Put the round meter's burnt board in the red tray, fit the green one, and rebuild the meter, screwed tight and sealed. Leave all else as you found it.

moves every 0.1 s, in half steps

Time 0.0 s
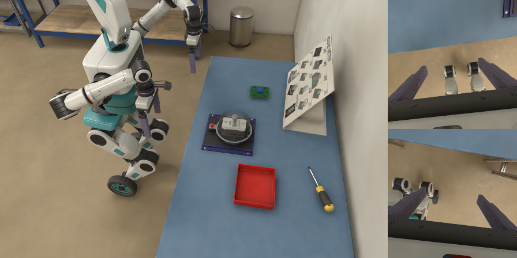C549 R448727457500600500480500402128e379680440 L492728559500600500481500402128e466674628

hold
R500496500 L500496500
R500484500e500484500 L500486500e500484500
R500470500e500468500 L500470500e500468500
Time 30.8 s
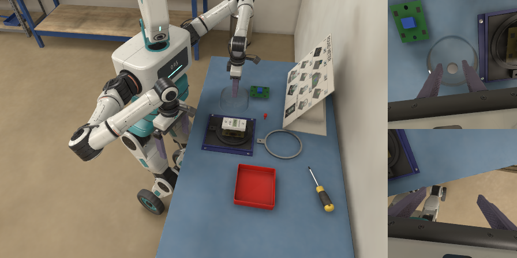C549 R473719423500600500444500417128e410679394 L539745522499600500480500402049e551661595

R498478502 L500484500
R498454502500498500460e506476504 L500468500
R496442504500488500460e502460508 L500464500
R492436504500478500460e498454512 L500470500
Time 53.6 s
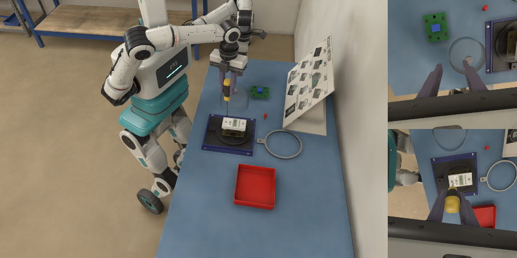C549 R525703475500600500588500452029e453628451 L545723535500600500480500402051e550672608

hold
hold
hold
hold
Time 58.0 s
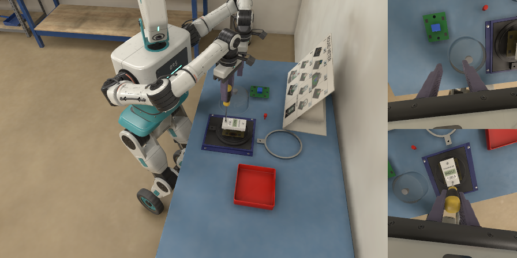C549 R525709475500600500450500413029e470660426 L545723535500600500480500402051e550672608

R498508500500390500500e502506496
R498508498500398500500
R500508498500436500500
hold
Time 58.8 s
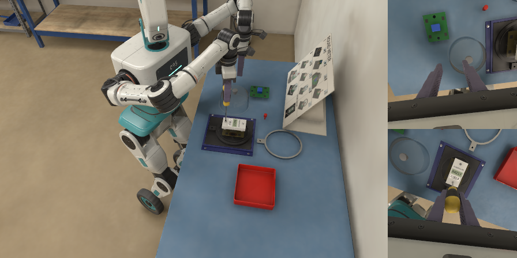C549 R524709475500600500503500400029e470661425 L545723535500600500480500402051e550672608

R500490502500558500500e484464510
R502494502500594500500e486466510
R502498500500610500500
R502498500502612500500
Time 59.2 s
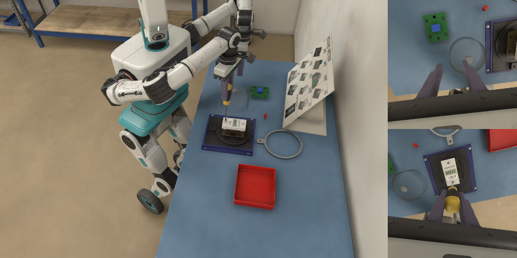C549 R524708475500600500437500422029e467654428 L545723535500600500480500402051e550672608

R502498500502612500500e486474510
R502500500500612500500
R502500500500612500500
R502500498500612500500
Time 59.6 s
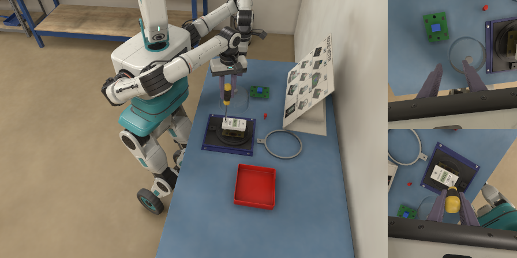C549 R525708475500600500400500497029e465648430 L545723535500600500480500402051e550672608

R502498498500612500500
R500498498500612498500
R500500498500612498500
R500500498500612500500
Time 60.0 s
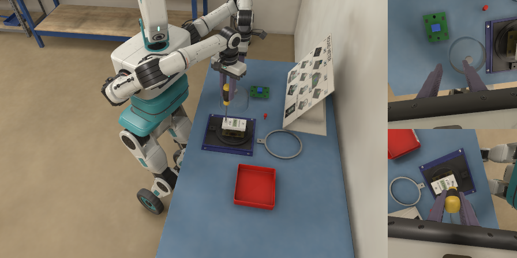C549 R525708474500600500432500574029e462643433 L545723535500600500480500402051e550672608

R500500498500612500500e484470522
R500500500500612500500
R498498500500612500500
R498498498500612500500e482470528
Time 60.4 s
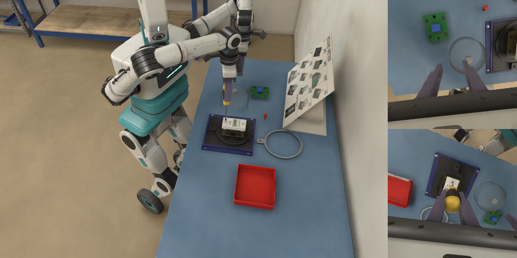C549 R525708474500600500512500599029e459637438 L545723535500600500480500402051e550672608

R498500498500612500500
R498500500500612500500
R498500500500612500500e482472540
R498500500500612500500
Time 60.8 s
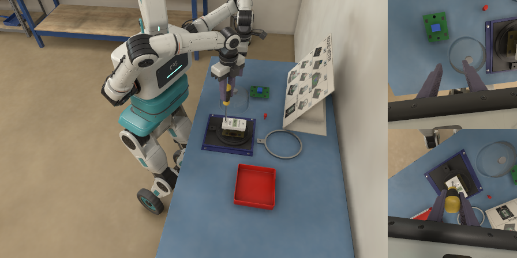C549 R524708474500600500583500555029e455631446 L545723535500600500480500402051e550672608

R498498502500612500500e490484526
R498500502500604500500e496494510
R498508500500566500500
R500512498500514500500
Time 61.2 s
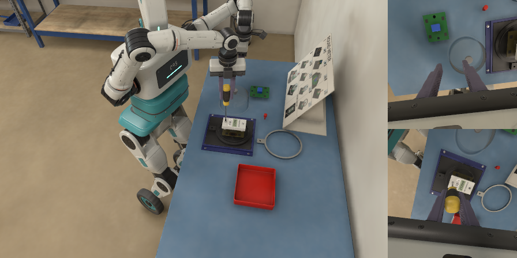C549 R524709474501600500600499498029e454628450 L545723535500600500480500402051e550672608

R500508500500454500500
R502506500500408502500
R502506498500388502500
R502506498500384500500
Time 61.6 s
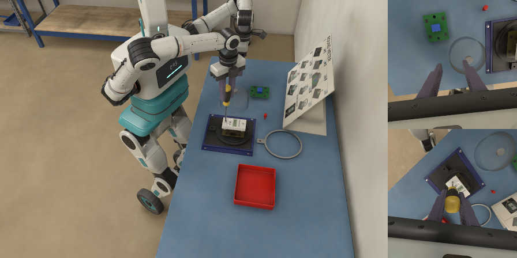C549 R524709474500600499579500561029e456632444 L545723535500600500480500402051e550672608

R500506500502384500500
R502506500502384500500e516530468
R502506500500384502500
R502506500500384500500
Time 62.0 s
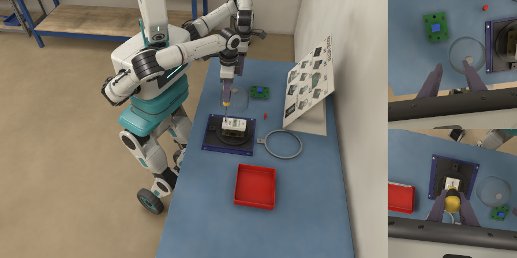C549 R525709474500600499504501600029e460639437 L545723535500600500480500402051e550673608

R502506500502384500500
R502506500502384500500e516532476
R502506502500382500500
R502506502500382500500e512522486
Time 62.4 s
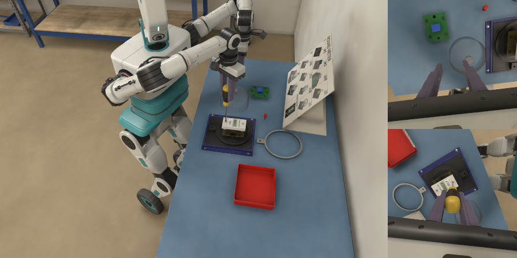C549 R525709474500600499426501567029e463645432 L545723535500600500480500402051e550673608

R500506502502384500500
R500506502502384500500
R500506502502384500500e514528484
R500506502502384502500
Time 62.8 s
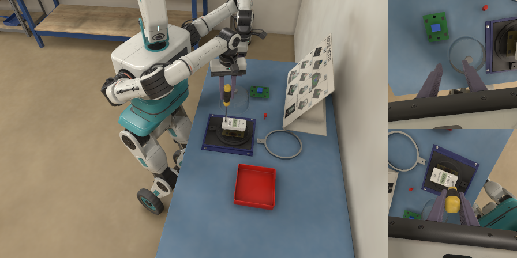C549 R525709475500600499401500486029e466650429 L545723535500600500480500402051e550672608

R500506502500384500500
R498506502500384500500
R498506500502384502500e510528488
R500506500502382502500
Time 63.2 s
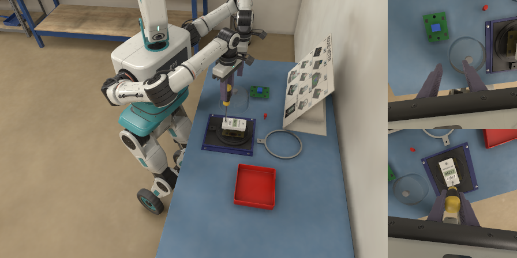C549 R524709475500600499447500415029e468656427 L545723535500600500480500402051e550672608

R498506500502382502500
R498506500500392500500
R498506500502432500500
R500506500
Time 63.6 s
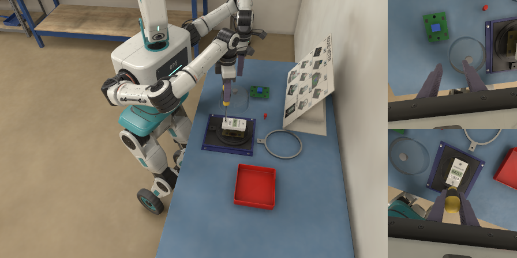C549 R524709475501600500507500400029e470661425 L545723535500600500480500402051e550672608

hold
R500506502500498502500
hold
hold
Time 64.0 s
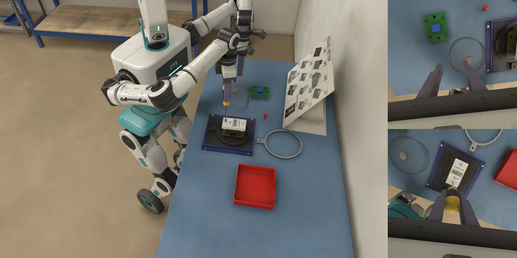C549 R524709475500600499507499400029e471661426 L545723535500600500480500402051e550672608

R500498500502506500500
R500492500502522500500
R502490500502558500500e492480506
R502494500500594500500e488474508
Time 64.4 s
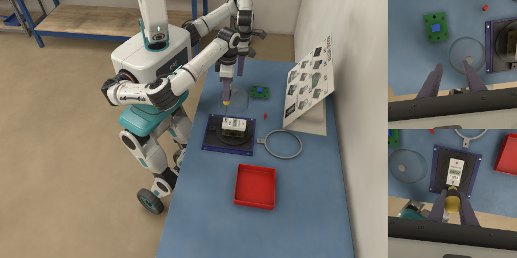C549 R524708475500600500475500403029e470659426 L545723535500600500480500402051e550672608

R502498500500608500500
R502500502502612500500
R500500500502612500500e488472508
R502498498500612500500
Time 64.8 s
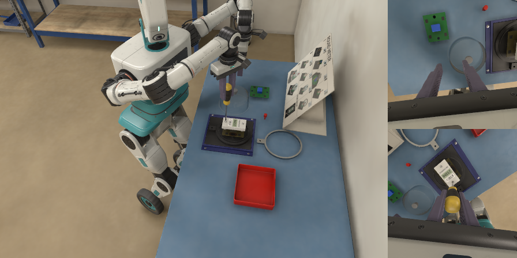C549 R525708475500600500411500455029e467653428 L545723535500600500480500402051e550672608

R502498500500612500500
R500500500500612500500
R500500498500612500500e484470512
R500500498500612500500
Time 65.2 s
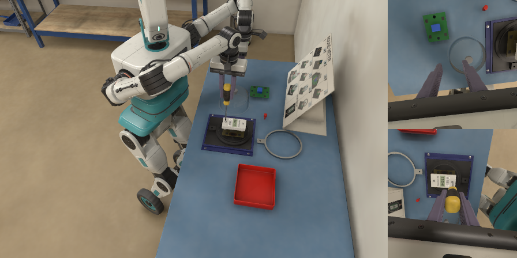C549 R525708474500600500408500539029e465647431 L545723535500600500480500402051e550672608

R502498498500612498500
R502498498500612498500e482472516
R500500498500612500500
R498500498500614500500
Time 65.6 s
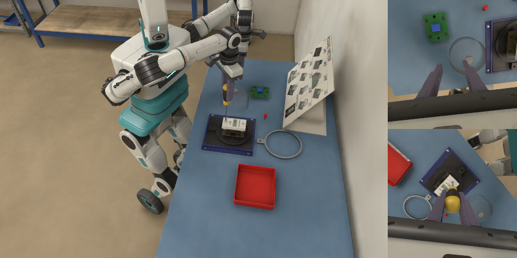C549 R525708474500600500469500595029e461642434 L545723535500600500480500402051e550672608

R498500498500614500500e482468524
R498500500500612500500
R498498500500612500500
R498500500500612500500
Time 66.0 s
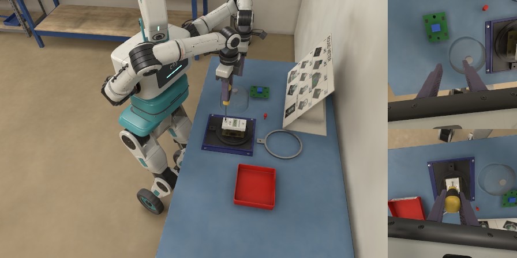C549 R525708474500600500553500585029e458635440 L545723535500600500480500402051e550672608

R498500500500612500500e482472538
R498500500500612500500
R498498500500612500500
R498500500500604500500e492486522
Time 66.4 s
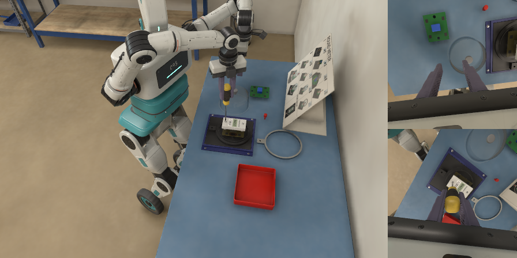C549 R524708474500600500599500516029e454629448 L545723535500600500480500402051e550672608

R500506500500564500500
R500512500500514500500
R500510500500454500500
R500506500500406500500
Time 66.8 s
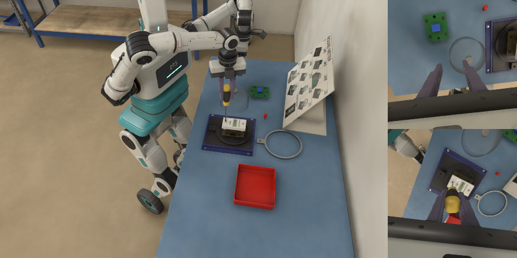C549 R524709474500600499597500522029e455630447 L545723535500600500480500402051e550672608

R502506500500388502500
R502506498500384502500
R502506498502384500500
R502506498502384500500
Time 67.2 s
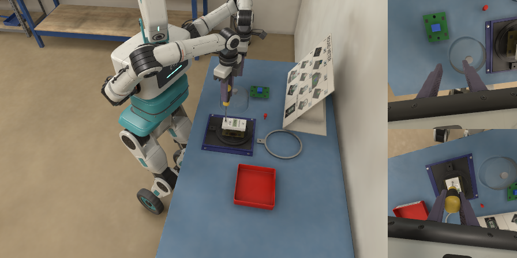C549 R525709474500600500546500589029e458636439 L545723535500600500480500402051e550672608

R502506500500384500500e516530472
R502506500500384500500
R502506500500382500500
R502506500502382500500e516530478
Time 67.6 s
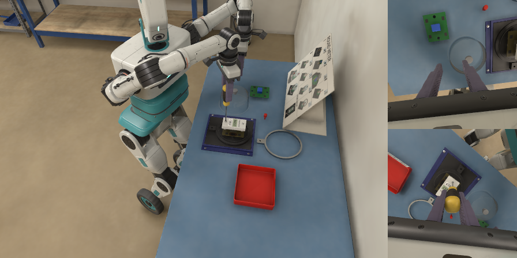C549 R525709474500600499461501592029e462643433 L545723535500600500480500402051e550672608

R502506500502384502500
R500506502500384500500e512522486
R500506502500384500500
R500506502502384500500
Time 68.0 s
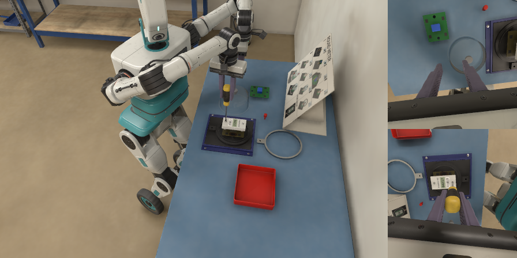C549 R525709475500600499404501529029e464647430 L545723535500600500480500402051e550672608

R500506500502384502500e512530484
R500506500502384500500
R498506502500384500500
R500506502500384500500
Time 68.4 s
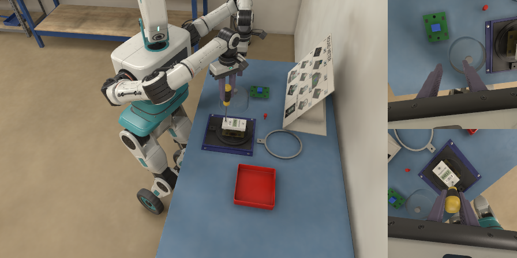C549 R524709475501600499416500446029e467653428 L545723535500600500480500402051e550672608

R500506500500382502500e512528490
R500506500502382502500
R498506500502384500500
R498506500500392500500
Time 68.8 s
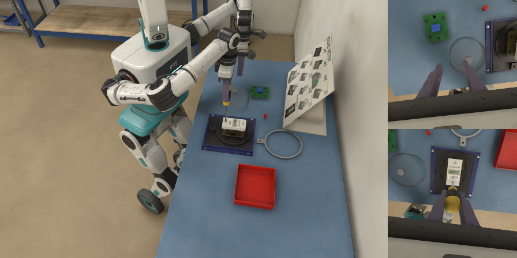C549 R524709475501600500487500401029e470659426 L545723535500600500480500402051e550672608

R500506500500432502500
R500506500502476502500
hold
R500506500502498500500
